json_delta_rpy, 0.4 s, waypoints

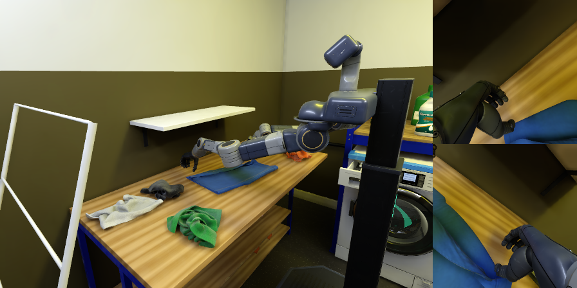R 622 -169 858, 14 -1 -99, 99 -10 14, 41, tips 15 19 125, 21 74 125, 4 75 125, -13 75 122, -28 77 109. L 771 175 851, 23 -3 -97, -97 10 -23, 40, tips 15 -19 124, 21 -75 125, 4 -74 125, -12 -75 122, -27 -77 109. Base. Camera -182 1013 1354, 64 -72 -28, -75 -66 -3

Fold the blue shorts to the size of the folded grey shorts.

{"right": {"position": {"x": -51.9, "y": -73.8, "z": 93.0}, "rotation": {"roll": 0.5, "pitch": 5.3, "yaw": 17.0}, "grip": 0.43, "thumb": {"thumb_x": -0.1, "thumb_y": 0.2, "thumb_z": 0.0}, "index": {"index_x": 0.1, "index_y": 0.6, "index_z": 0.0}, "ring": {"ring_x": 0.1, "ring_y": -0.1, "ring_z": -0.2}, "little": {"little_x": 0.2, "little_y": -0.1, "little_z": -0.3}}, "left": {"position": {"x": -87.5, "y": -62.7, "z": 24.7}, "rotation": {"roll": -1.0, "pitch": -8.7, "yaw": -5.6}, "thumb": {"thumb_x": -0.1, "thumb_y": -0.1, "thumb_z": -0.2}, "index": {"index_x": 0.0, "index_y": 0.1, "index_z": 0.0}, "middle": {"middle_x": 0.1, "middle_y": -0.7, "middle_z": -0.3}, "ring": {"ring_x": 0.1, "ring_y": -0.5, "ring_z": -0.1}, "little": {"little_x": -0.5, "little_y": 0.6, "little_z": 0.8}}, "base": {"forward": -0.1, "left": 0.0, "turn_left": 0.0}}
